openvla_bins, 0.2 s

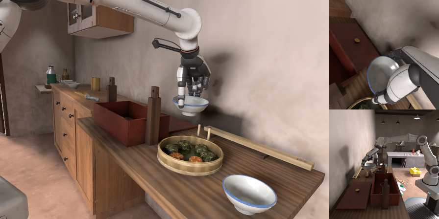R 87 -35 769, -7 97 21, 42 -16 89, 136, tips 20 9 179, 33 177 162, 4 170 175, -13 47 95, -28 48 89. Base. Camera 307, 8 -97 -22

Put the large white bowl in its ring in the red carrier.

100 115 148 129 119 126 239 128 128 128 128 128 128 128 128 128 128 128 128 128 128 128 128 128 128
